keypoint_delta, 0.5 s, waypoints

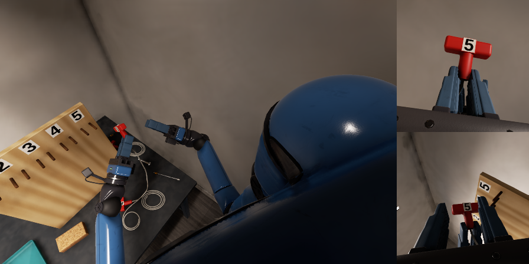R -176 520 415, -84 -54 1, -44 70 55, 42. L -248 526 352, 16 -33 93, 67 -66 -35, 16. Base. Camera 919, 0 81 59, 100 0 0

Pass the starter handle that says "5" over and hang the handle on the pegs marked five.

R500500500499501500499501500 L519477503405530518419502490 B500500500
